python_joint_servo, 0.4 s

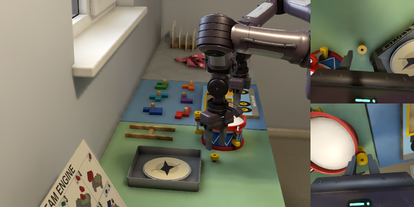R joints 99 43 -111 120 -74 -2 162, 386 -157 112, 0 -1 -100, 7 -100 0, 27. L joints 101 26 -123 112 -61 -1 -40, 394 95 65, 0 0 -100, 54 84 0, 48. Torso joints 686. Base. Camera 59 1449 745, 35 -86 -36, -92 -38 1
right.servo_j([1.734, 0.754, -1.941, 2.102, -1.293, -0.028, 2.826])
right.gripper.move(0.027)
left.servo_j([1.765, 0.451, -2.139, 1.958, -1.060, -0.012, -0.690])
left.gripper.move(0.048)
torso.move(0.686)
base.move(0.000, 0.000, 0.000)

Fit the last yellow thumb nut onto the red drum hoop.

right.servo_j([1.734, 0.754, -1.941, 2.102, -1.294, -0.027, 2.825])
right.gripper.move(0.000)
left.servo_j([1.726, 0.436, -2.158, 1.928, -1.034, -0.041, -0.709])
